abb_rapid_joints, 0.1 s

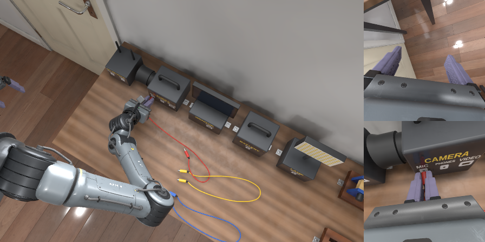R joints 5 56 -62 110 35 -46 -125, 447 -309 938, 77 -12 -62, -16 -99 0, 11. L joints -28 -8 -1 134 40 -108 11, 252 206 983, 4 -33 -94, -79 57 -23, 94. Torso joints 674. Base. Camera 90 -600 2110, 26 11 -96, 36 -93 -1
T_ROB_R: MoveAbsJ [4.9,56.2,-61.7,110.4,35.0,-46.4,-125.0], vmax, fine, tool0;
T_ROB_R: g_MoveTo 10.5;
T_ROB_L: MoveAbsJ [-28.2,-8.1,-0.8,133.7,39.9,-108.1,10.9], vmax, fine, tool0;
T_ROB_L: g_MoveTo 94.0;
Set_torso [674.0];
Set_base [0.0,0.0,0.0];

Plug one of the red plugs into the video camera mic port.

T_ROB_R: MoveAbsJ [5.2,56.1,-61.4,109.9,34.7,-46.4,-124.8], vmax, fine, tool0;
T_ROB_R: g_MoveTo 0.0;
T_ROB_L: MoveAbsJ [-28.1,-8.1,-0.9,133.7,39.9,-108.2,11.0], vmax, fine, tool0;
